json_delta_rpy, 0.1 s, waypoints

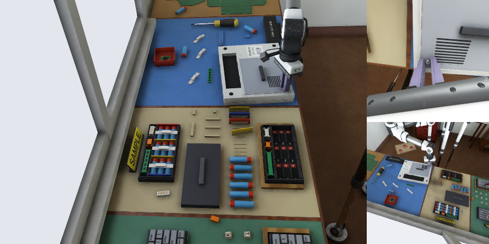R 423 294 812, 0 1 -100, 89 -45 0, 14. Base. Camera -135 1232 1679, 56 -46 -69, -69 -72 -8

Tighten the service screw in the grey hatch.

{"arm": {"position": {"x": 0.5, "y": 0.4, "z": 0.9}, "rotation": {"roll": 0.0, "pitch": 0.0, "yaw": 32.5}}, "base": {"forward": 0.0, "left": -0.1, "turn_left": 0.0}}
